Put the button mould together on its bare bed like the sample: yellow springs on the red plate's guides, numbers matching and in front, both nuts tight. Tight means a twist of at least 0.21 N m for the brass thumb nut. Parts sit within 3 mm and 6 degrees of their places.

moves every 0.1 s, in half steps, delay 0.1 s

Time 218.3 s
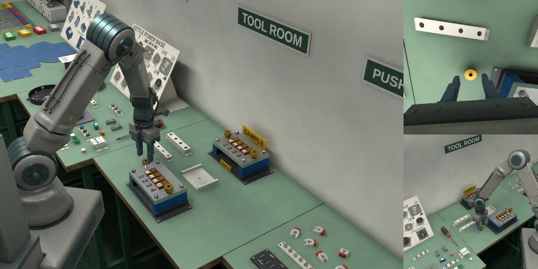C532 R451724573499600498575500434044e442594522

R500500500500500500500
hold
R500502500
R500510500
R501518502
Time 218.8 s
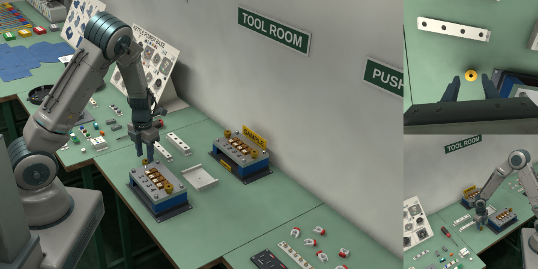C532 R451725573500600499575500434044e443595523

R501520502
R500518500
R499514498
R500510500
hold
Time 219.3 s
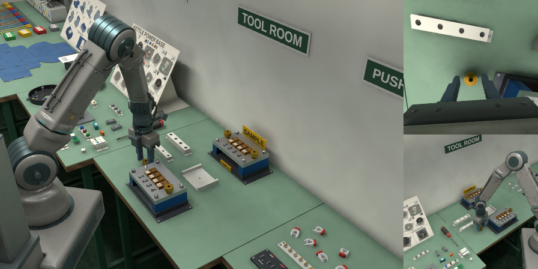C532 R451730573499600499575500434044e444597525

hold
R500498500500500500460
R500500500500500500460
R500500500500500500461
hold
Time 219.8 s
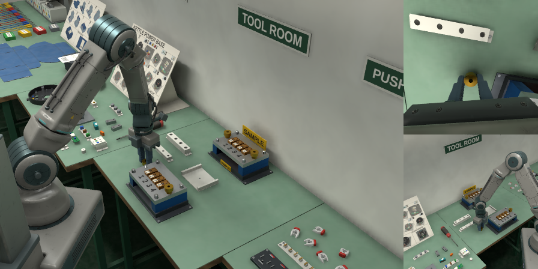C532 R451730573499600499575500434025e444597525

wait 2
R501488497
R500472490500498500500
R502450472500496500500
R504434453500494500500
R508430437500492500500
